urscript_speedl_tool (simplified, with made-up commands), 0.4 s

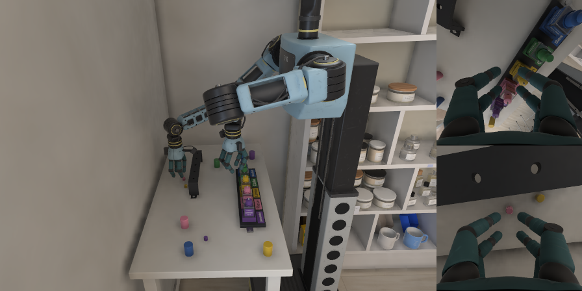R -206 700 1108, 0 100 0, -14 0 -99, 26, tips 18 -21 131, 19 21 131, -19 21 131, -19 -21 131. L 38 603 983, 1 100 1, 86 -1 51, 26, tips 19 21 131, 19 -21 131, -19 -20 131, -19 20 131. Base. Camera 741, -2 46 89, 100 4 0

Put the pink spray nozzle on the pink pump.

right: speedl(in_tool([0.000, 0.001, 0.000, 0.00, 0.00, 0.00]), a=5)
right: rq_move(197)
right: set_thumb([0.000, 0.000, 0.000])
right: set_index([0.000, 0.000, 0.000])
right: set_middle([0.000, 0.000, 0.000])
right: set_ring([0.000, 0.000, 0.000])
left: speedl(in_tool([-0.119, -0.190, 0.067, -0.01, 0.01, -1.23]), a=5)
left: rq_move(196)
left: set_thumb([0.000, 0.000, 0.000])
left: set_index([0.000, 0.000, 0.000])
left: set_middle([0.000, 0.000, 0.000])
left: set_ring([0.000, 0.000, 0.000])
set_base([0.000, 0.000, 0.000])
